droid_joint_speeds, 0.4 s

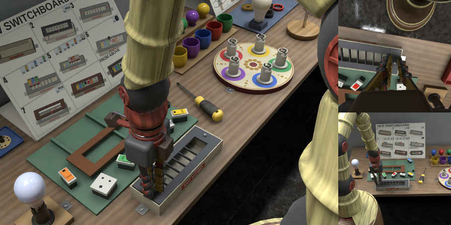R joints 13 6 46 111 1 16 150, 412 -87 841, 1 0 -100, -28 96 0, 14. Torso joints 248. Camera 27 243 1533, 51 -52 -68, -72 -69 -1

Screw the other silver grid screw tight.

[0.02, 0.02, 0.00, -0.05, 0.02, 0.04, -2.24, 0.89, 0.000]
